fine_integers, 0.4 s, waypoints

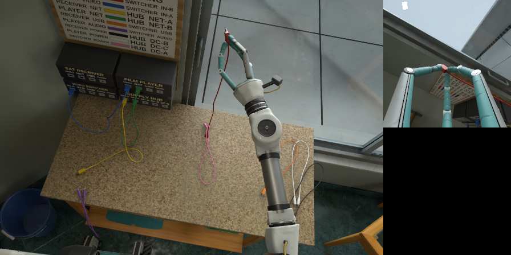R 682 -404 680, 91 41 7, 5 6 -100, 13, tips 0 -22 200, 8 3 200, -7 5 200. Base. Camera 22 -302 1419, 45 -3 -89, 11 -99 8
68231,-40405,67983,-13054,8643,-8894,1302,0,-2194,19962,756,307,19964,-736,450,19976,0,0,0

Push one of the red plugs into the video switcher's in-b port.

68181,-40261,68006,-13060,8640,-8901,916,0,-2197,19959,-504,137,19563,523,259,19570,3,6,1
